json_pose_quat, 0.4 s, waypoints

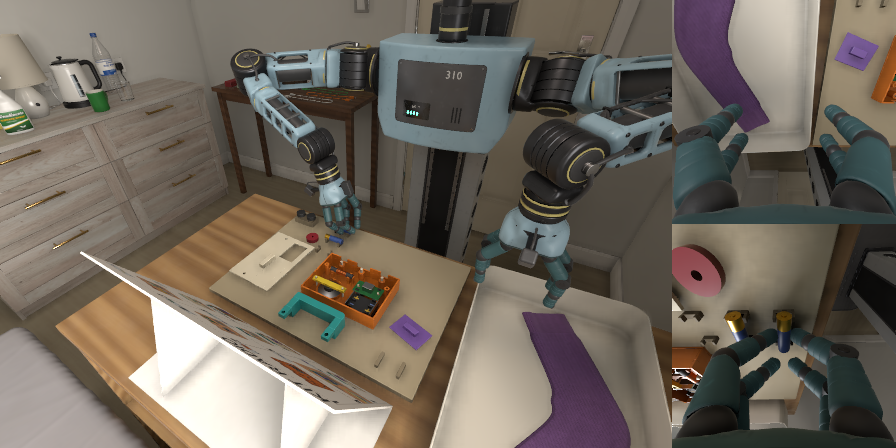R 315 -123 39, 0 37 -93, -100 1 0, 10, tips 19 -13 131, 19 14 131, -19 12 130, -19 -12 130. L 440 264 155, -3 0 -100, 0 -100 0, 85, tips 19 50 131, 19 -51 131, -19 -50 131, -19 50 131. Base. Camera 914 242 563, -67 -45 -59, -53 85 -4
{"right": {"position": [0.315, -0.123, 0.039], "rotation": [0.133, -0.691, 0.698, 0.134], "gripper": 0.010, "thumb": [0.019, -0.013, 0.131], "index": [0.019, 0.014, 0.131], "middle": [-0.019, 0.012, 0.130], "ring": [-0.019, -0.012, 0.130]}, "left": {"position": [0.440, 0.264, 0.155], "rotation": [0.002, 1.000, -0.002, -0.013], "gripper": 0.085, "thumb": [0.019, 0.050, 0.131], "index": [0.019, -0.051, 0.131], "middle": [-0.019, -0.050, 0.131], "ring": [-0.019, 0.050, 0.131]}, "base": [0.000, 0.000, 0.000]}

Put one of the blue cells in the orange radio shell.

{"right": {"rotation": [0.130, -0.695, 0.695, 0.131], "gripper": 0.000, "thumb": [0.019, 0.000, 0.126], "index": [0.019, -0.006, 0.122], "middle": [-0.019, -0.005, 0.122], "ring": [-0.019, 0.005, 0.122]}, "left": {"position": [0.442, 0.264, 0.155], "gripper": 0.052, "thumb": [0.019, 0.032, 0.132], "index": [0.019, -0.034, 0.131], "middle": [-0.019, -0.031, 0.131], "ring": [-0.019, 0.031, 0.131]}}
